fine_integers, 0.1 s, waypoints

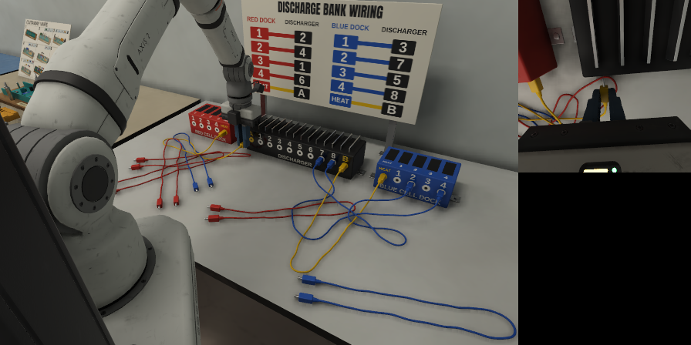R 607 -296 811, 0 0 -100, -71 -70 0, 12. Base. Camera -309 -173 1316, 82 -15 -56, -21 -98 -4
60654,-29645,81072,-28952,12097,36,1194,0,0,0

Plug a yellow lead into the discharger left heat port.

60616,-29674,81047,-28936,12187,65,0,42,0,0
